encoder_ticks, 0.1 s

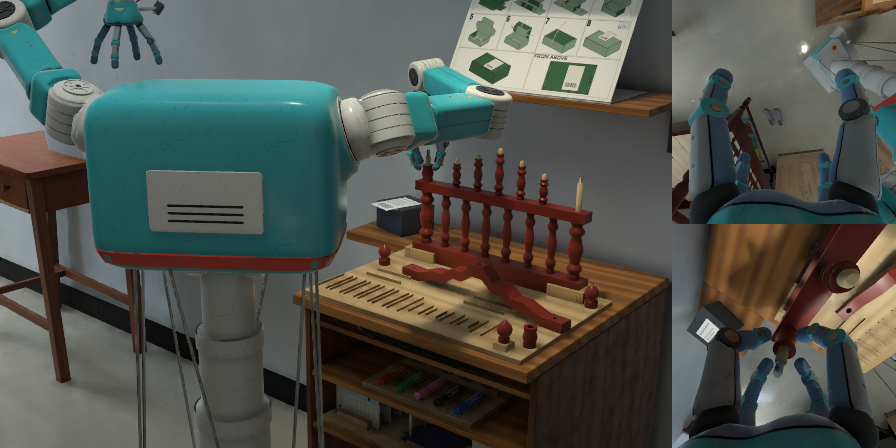R joints 70 55 -53 73 76 -92 -100, 588 -353 249, 15 -3 -99, -63 77 -12, 40, tips 0 -27 123, 27 0 123, 0 27 122, -27 0 123. L joints 105 70 -65 87 -67 115 -44, 440 312 504, 0 0 -100, 0 -100 0, 126, tips 0 73 123, 73 0 123, 0 -73 123, -73 0 123. Torso joints 497. Base. Camera -1501 -368 746, 95 11 -30, 11 -99 -1
2839,2669,1446,2876,2912,1004,906,40,0,-27,123,27,0,123,0,27,122,-27,0,123,3239,2848,1311,3039,1287,3354,1552,126,0,73,123,73,0,123,0,-73,123,-73,0,123,497,0,0,2048

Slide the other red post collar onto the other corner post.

2863,2702,1455,2909,2940,965,913,33,0,-23,122,20,0,120,0,20,120,-20,0,120,3234,2850,1310,3046,1286,3349,1554,126,0,73,123,73,0,123,0,-73,123,-73,0,123,501,0,0,2048
